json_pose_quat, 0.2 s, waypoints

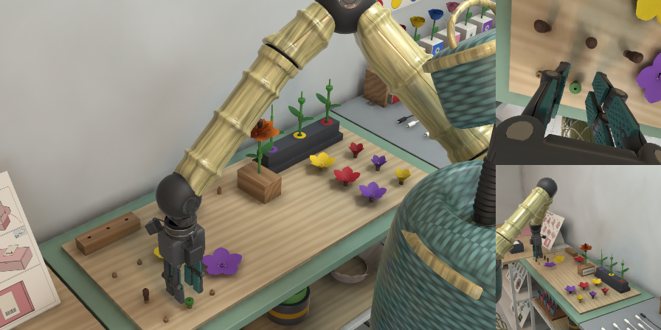R 543 227 64, 0 0 -100, -7 -100 0, 34. Base. Camera -335 905 1126, 59 -58 -57, -70 -72 0
{"arm": {"position": [0.543, 0.227, 0.064], "rotation": [0.001, -0.999, 0.033, 0.001], "gripper": 0.034}, "base": [0.000, 0.000, 0.000]}

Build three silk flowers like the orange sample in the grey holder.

{"arm": {"position": [0.543, 0.227, 0.062], "rotation": [0.003, -0.999, 0.033, 0.000]}}
